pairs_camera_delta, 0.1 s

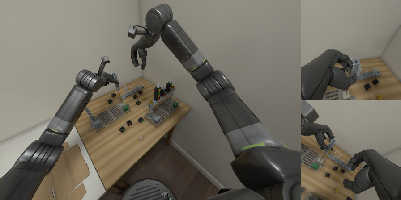R -55 -177 522, -1 71 71, -69 -52 51, 33, tips 15 23 124, 23 71 126, 6 71 125, -10 40 66, -22 39 59. L -208 -112 613, 47 15 87, 71 53 -47, 13, tips 15 -33 124, 24 -61 125, 6 -61 125, -10 -43 56, -22 -41 51. Base. Head -14 41. Camera 590, 2 -70 -71

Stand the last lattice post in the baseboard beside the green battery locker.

R: rotation rx=+0.0 ry=+0.0 rz=+0.0 grip=+1 thumb thumb_x=+0 thumb_y=-1 thumb_z=+0 index index_x=+0 index_y=+0 index_z=+0 middle middle_x=+0 middle_y=+0 middle_z=+0 ring ring_x=+0 ring_y=+0 ring_z=+0 little little_x=+0 little_y=+0 little_z=+0 | L: position x=+0 y=+3 z=+3 rotation rx=+0.9 ry=-0.3 rz=+0.3 grip=-13 thumb thumb_x=+2 thumb_y=-20 thumb_z=-7 index index_x=-2 index_y=+9 index_z=-3 middle middle_x=-1 middle_y=+10 middle_z=-4 ring ring_x=+0 ring_y=+1 ring_z=+0 little little_x=+1 little_y=+1 little_z=+1
